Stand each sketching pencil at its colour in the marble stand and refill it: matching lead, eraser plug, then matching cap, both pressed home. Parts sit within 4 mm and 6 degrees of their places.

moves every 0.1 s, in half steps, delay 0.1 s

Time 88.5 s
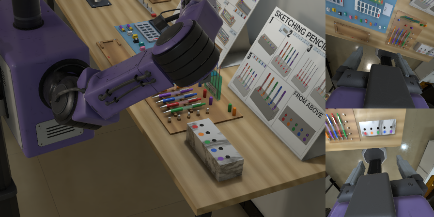C534 R519663538500600500550500413094e510605455 L499656647500600500550500413094e416594633

hold
B499500496
B496500486
B492500470
R499500496 L501498496 B488500455
B485501442
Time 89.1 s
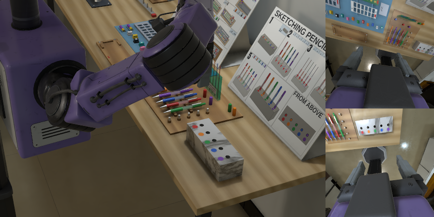C534 R518663532500600499545499411094e506605450 L504656642500600500545500411094e419594632

L501498494 B482501433
R499498496 B481501426
B480501423
B479502421
B479502424
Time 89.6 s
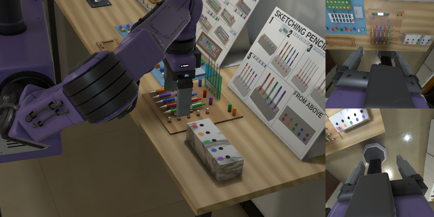C534 R507663502500600500522500402094e477605427 L521656612500600500521500402094e436594624

L498498498 B481501431
B484501441
B487501451
B491501464
R503502503 L501502504 B495500480
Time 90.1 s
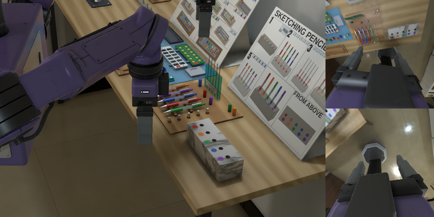C534 R491663478500600500500500400094e443605412 L528656583500600500500500400094e449594613

hold
R504500505 L502502506
hold
hold
hold
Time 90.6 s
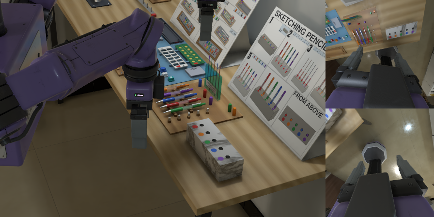C534 R490663477500600500498500400094e438605411 L529656581500600500497500400094e451594611

hold
hold
hold
hold
R500508500e500508500 L500508500e500508500
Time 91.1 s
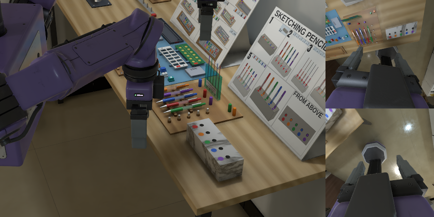C534 R490663477500600500498500400094e438605411 L529656581500600500497500400094e451594611

R500524500e500524500 L500524500e500524500
R500544500e500542500 L500544500e500542500
R500558500e500554500 L500558500e501552502
R500562500e502556499 L500562500e501556502
R500554500e500554500 L500554500e500554500
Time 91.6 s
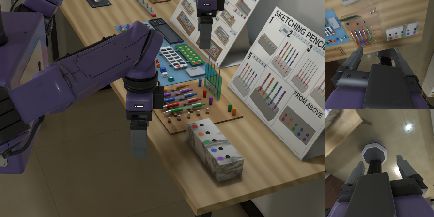C534 R490670477500600500498500400094e438611411 L529664581500600500497500400094e451600611

R500540500e498548501 L500540500e499548498
hold
hold
hold
hold
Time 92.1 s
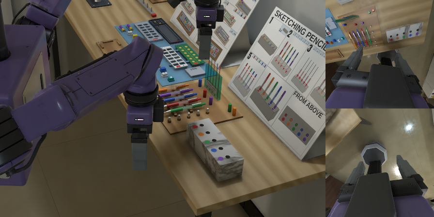C534 R490677477500600500498500400094e438619411 L529670581500600500497500400094e451608611

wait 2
Le505514517
L498500499e515532539
Le524552556
Le527562559
Le529566554
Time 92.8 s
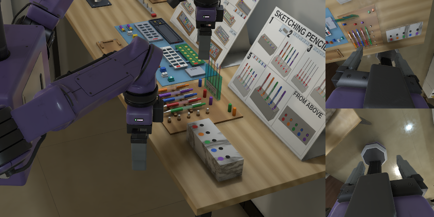C534 R490677477500600500498500400094e438619411 L529670581500600500497500400094e453612616

Le530568548
Le531568539
Le529568531
Le530568525
Le528566519
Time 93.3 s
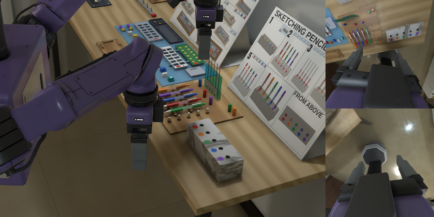C534 R490677477500600500498500400094e438619411 L529670581500600500497500400094e459627626

Le529568515
Le527564509
Le530562502
Le525554499
L501500502
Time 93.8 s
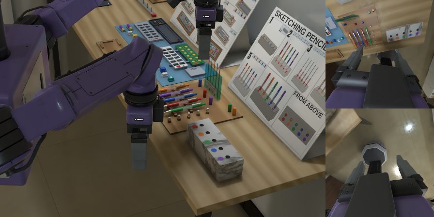C534 R490677477500600500498500400094e438619411 L529670581500600500498500400094e465641629

hold
L500500500
hold
hold
R488500493 L493518512499496504460
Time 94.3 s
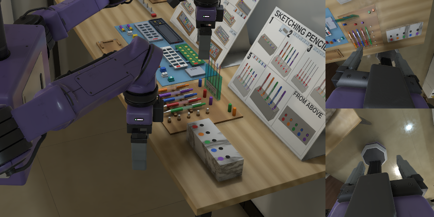C534 R490677477500600500498500400094e438619411 L529670581500600500498500400094e467645629

R473500485 L485538529499492511460
R453500473e465524464 L472566549497484519460e478532535
R443500468e465540454 L463582562494480524460e472540541
R446500469e469544455 L459598571493476529468e467546544
R458500474e476538465 L458602576494476531500e464544543
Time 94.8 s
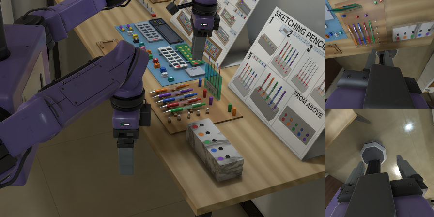C534 R482677473500600500498500400094e434622406 L524681589489599497507498400022e464649634

R475498484e486524479 L457604578494474533500e465542539
R488500493 L457604578494474533500e464544535
L457604578494474533500
L457604578494476531500
L459602578494476531500
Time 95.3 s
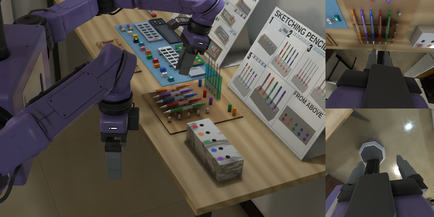C534 R478677470500600500498500400094e430628401 L515703606468594489526497404022e456659642

L461598571495478528500
L471584554498482521500
L482568532499490513500
L491542513500496506500
L497520505
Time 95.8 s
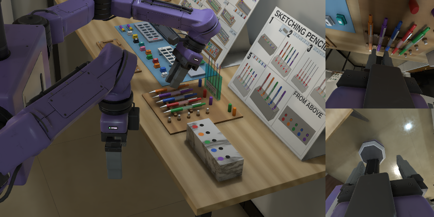C534 R478677470500600500498500400094e431628401 L509722618454587481539500408022e452664645

hold
L500500500
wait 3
L502512499e499514498
L504526499e503516497
L502540499e505518496
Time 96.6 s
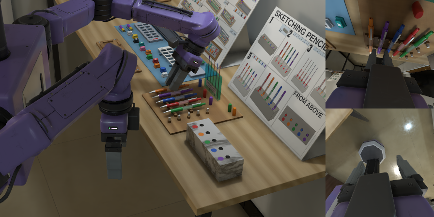C534 R478677470500600500498500400094e431628401 L509724618454587481539500408022e452666645

L502544499e505516496
L501532502
hold
hold
L500500500
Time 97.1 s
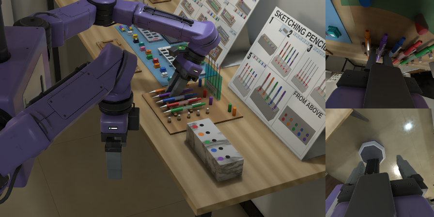C534 R478677470500600500498500400094e430629401 L509731618454586481539500408022e453669644

hold
L500500500500500500478
hold
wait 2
L500496500499500498500
L502482499502498491500
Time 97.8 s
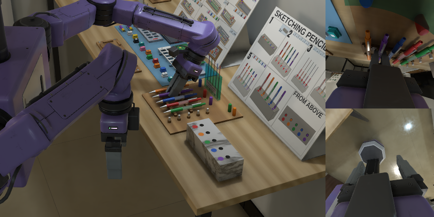C534 R478677470500600500498500400094e430628401 L509731618454587481539500408011e453669644

L507464494503498482500
L519450472509498471500
L534444443510500462500
L551446413513500457500
L561448396513500455500e520490490
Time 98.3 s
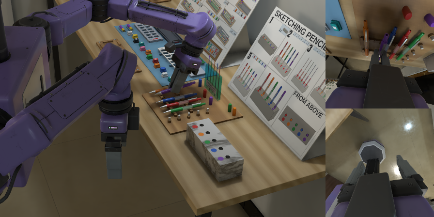C534 R478677470500600500498500400094e430628401 L512724614467593484540498408011e450666647

L564452387514500453500
L566452385512500451500
L564452385513500451500
L562452386512500451500e548490464
L560456384513502451500
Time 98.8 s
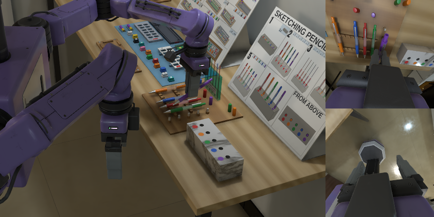C534 R478677470500600500498500400094e430628401 L525714591500600494538494408011e456663642

L555460383514502453500
L551464384514504453500
L547466385514506453500e557490437
L541472385514508453500e554492433
L537478386516508452500e553498429
